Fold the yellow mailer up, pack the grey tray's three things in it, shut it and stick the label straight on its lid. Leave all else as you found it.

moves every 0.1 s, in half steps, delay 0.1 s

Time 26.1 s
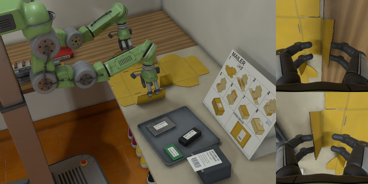C536 R485761623497599513470487594042t518474627i518532631m482531631r482475627e417706586 L455761719505599488470513594042t518527628i518469631m482468631r482526627e388714688

R490520525t500497505r500494505 L508518471t499501504r500506504
R499508498502500503500t500495506r500491506 L500506500t499504505r500509505
R509492473t500493506r500489507 L491492527t499505505r500511506
R514482460501500502500t500493505r500488506 L491478542498500501500t500506505
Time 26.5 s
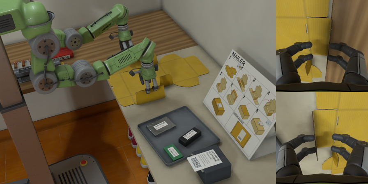C536 R485760625496599514469485594042t518474629i518532631m482531631r482475628e417705586 L455760717505599486470515594040t518525629i518469631m482468631r482529630e388713688

R509474463500500500500r500490504 L488472536t500505503r500502500
R469486477497500499500t500498499r500498499 L462484501502500499500t501503500r500499498
R424506493r500502498 L433506460t501502498r500498498
R400518501499500498500 L421516437503500501500
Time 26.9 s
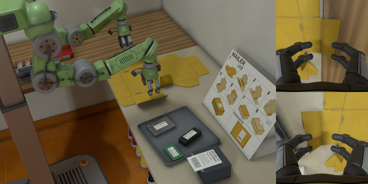C536 R483758619496599513470486594047t519469632i518532631m482531631r482465633e411705582 L451758721504599486470514594047t518531632i518469631m482468631r482533631e382714686

R399520506499500498500r500502499 L421518434
R403524508r500501499 L425524437501500502500
R412524507 L431524442
R446514504 L457516463
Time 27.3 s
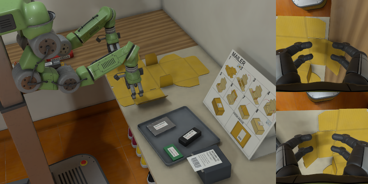C536 R462762620497599512470487594047t518469631i518532631m482531631r482468631e394707576 L434762707505599488470513594047t519532631i518469631m482468631r482532631e366720675

R479506501 L483506485
R497502499498500501500
hold
hold
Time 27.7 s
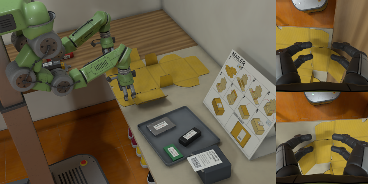C536 R457764621497599512470488595047t519469631i518532631m482531631r482468631e392707576 L431763704504599488470513594047t519532631i518469631m482468631r482532631e364720674

hold
hold
R496532498e500524500 L496532498e500498500
R496564498501500502500 L495566496502500499500
